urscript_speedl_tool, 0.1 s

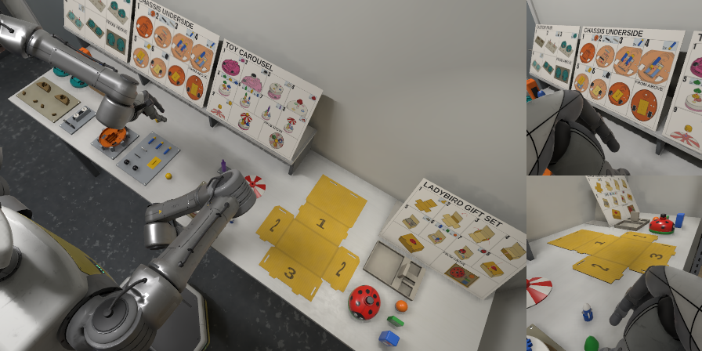R -146 1151 401, 19 82 55, 95 0 -32, 17, tips 15 27 134, 17 74 136, 7 47 80, -11 44 71. L -305 871 702, 45 88 16, 34 0 -94, 12, tips 15 -31 134, 16 -71 135, 7 -47 80, -11 -43 71. Base. Camera 2015, 4 88 48, 100 -4 0

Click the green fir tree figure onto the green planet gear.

speedl(in_tool([0.000, 0.000, 0.000, -0.02, 0.02, -0.01]), a=5) # right
rq_move(213) # right
set_thumb([0.000, 0.000, 0.000]) # right
set_index([0.000, 0.000, 0.000]) # right
set_middle([0.000, 0.000, 0.000]) # right
set_ring([0.000, 0.000, 0.000]) # right
speedl(in_tool([0.003, 0.000, 0.004, 0.00, 0.00, 0.00]), a=5) # left
rq_move(225) # left
set_thumb([0.000, 0.000, 0.000]) # left
set_index([0.000, 0.000, 0.000]) # left
set_middle([0.000, 0.000, 0.000]) # left
set_ring([0.000, 0.000, 0.000]) # left
set_base([0.000, 0.000, 0.00])
